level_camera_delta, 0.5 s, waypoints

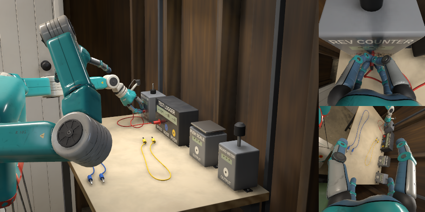R -215 235 1159, 10 62 78, 98 -18 2, 126, tips 0 -73 123, 72 0 123, 0 72 123, -72 0 123. L -88 574 1982, 67 70 26, 72 -51 -47, 3, tips 0 2 120, 6 0 122, 0 -15 121, -14 0 121. Base. Camera 632, 0 27 96, 100 0 0

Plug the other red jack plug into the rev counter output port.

R503501501500500500500 L503501500501501499497t500478480i463500462m500535470r534500471 B501500500
